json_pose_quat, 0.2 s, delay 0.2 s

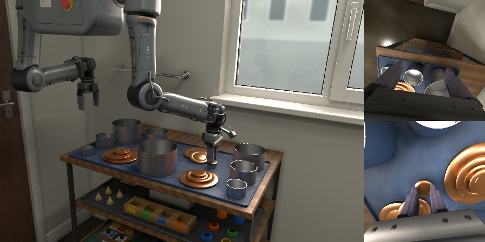R 327 -401 48, 0 0 -100, -100 0 0, 27. L 310 276 189, 0 0 -100, 100 0 0, 94. Base. Camera -792 -811 576, 85 43 -29, 46 -89 3
{"right": {"position": [0.327, -0.401, 0.048], "rotation": [0.000, 0.708, -0.706, -0.003], "gripper": 0.027}, "left": {"position": [0.310, 0.276, 0.189], "rotation": [0.001, -0.707, -0.707, 0.000], "gripper": 0.094}, "base": [0.000, 0.000, 0.000]}

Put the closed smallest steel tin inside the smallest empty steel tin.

{"right": {"position": [0.327, -0.402, 0.051], "gripper": 0.053}, "left": {"position": [0.311, 0.275, 0.189]}}
